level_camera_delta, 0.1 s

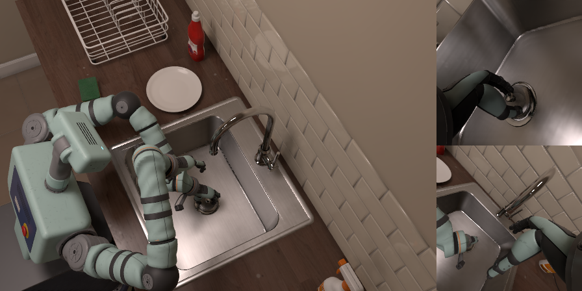R -52 1297 621, 0 100 0, 89 0 45, 81, tips 13 -10 103, 18 89 104, 3 90 105. L 13 1667 691, 0 100 0, -99 0 -11, 34, tips 12 -17 104, 18 -63 106, 4 -64 105. Camera 1689, 3 88 48, 100 -3 0

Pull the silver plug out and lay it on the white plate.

R500500500500500500500 L500501500500500500496t500500500i500502500m500503500
